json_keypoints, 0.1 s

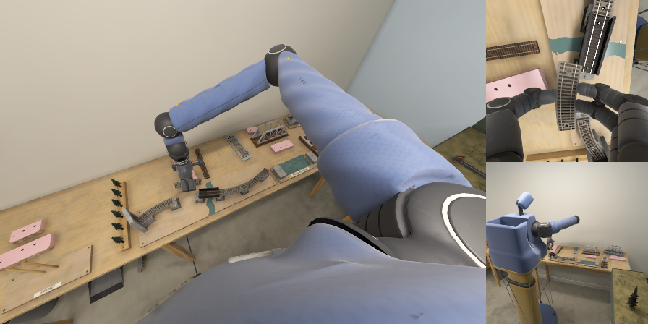R 620 69 111, 0 5 -100, -99 14 0, 28, tips 0 -27 159, 15 24 160, -15 24 160. Base. Head -21 52. Camera 129 -29 836, 57 -22 -79, -36 -93 0
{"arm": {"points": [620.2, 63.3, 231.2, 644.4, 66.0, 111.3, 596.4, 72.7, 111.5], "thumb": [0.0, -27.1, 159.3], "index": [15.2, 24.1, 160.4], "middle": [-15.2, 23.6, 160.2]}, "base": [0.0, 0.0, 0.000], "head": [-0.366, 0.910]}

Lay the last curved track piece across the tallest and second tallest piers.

{"arm": {"points": [619.1, 73.9, 213.4, 636.7, 77.7, 93.6, 603.0, 81.6, 93.6], "thumb": [0.0, -18.5, 155.1], "index": [15.2, 16.4, 157.3], "middle": [-15.2, 16.6, 156.6]}, "head": [-0.365, 0.910]}
